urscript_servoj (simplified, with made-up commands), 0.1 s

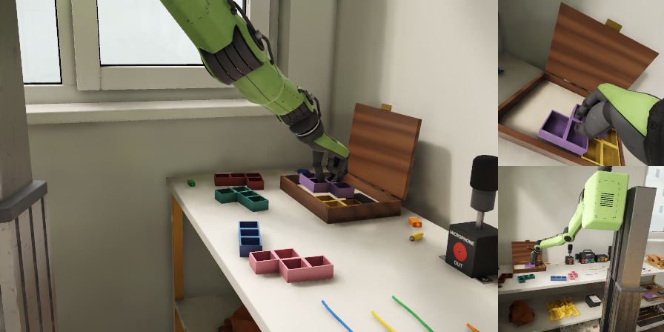R joints 18 34 45 -42 73, 485 -573 811, 17 3 -99, 27 -96 2, 2, tips 15 39 125, 24 55 126, 6 56 125, -10 42 56. Torso joints 838. Base. Camera -696 -394 1154, 97 0 -25, 1 -100 2
servoj([0.3106, 0.5899, 0.7786, -0.7350, 1.2701])
rq_move(251)
set_thumb([0.015, 0.039, 0.125])
set_index([0.024, 0.055, 0.126])
set_middle([0.006, 0.056, 0.125])
set_ring([-0.010, 0.042, 0.056])
set_torso([0.838])
set_base([0.000, 0.000, 0.0000])

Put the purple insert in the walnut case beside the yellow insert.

servoj([0.3185, 0.5855, 0.7509, -0.7087, 1.2696])
rq_move(255)
set_thumb([0.017, 0.054, 0.119])
set_index([0.022, 0.047, 0.123])
set_middle([0.006, 0.049, 0.122])
set_base([0.000, 0.000, -0.0003])
